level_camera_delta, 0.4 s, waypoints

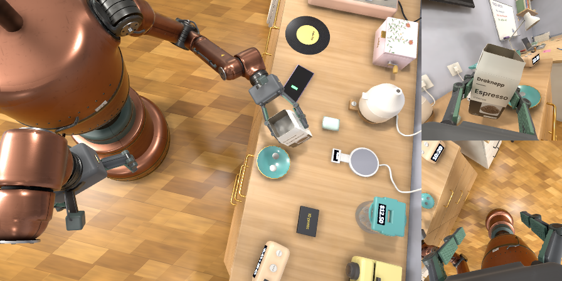R -232 655 84, 0 100 0, -85 0 -53, 138. L 258 903 288, 48 6 -88, -75 55 -37, 76. Camera 1022, 0 96 27, 100 0 0

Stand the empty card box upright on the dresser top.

R500500500 L523509540498506536498
